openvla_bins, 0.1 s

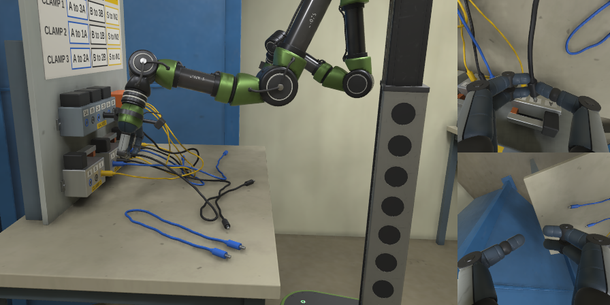R 131 -240 1694, -34 89 31, -28 22 -93, 26, tips 0 -22 130, 12 21 130, -12 21 131. L -264 13 1062, -18 87 46, -12 45 -89, 6, tips 0 11 128, 12 -13 131, -12 -12 131. Base. Camera 405, 1 -97 -25

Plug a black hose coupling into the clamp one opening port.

128 128 128 128 128 128 51 128 128 128 128 128 128 128 128 128 122 138 131 128 128 128 0 128 127 127 128 129 127 128 129 128 128 128 128
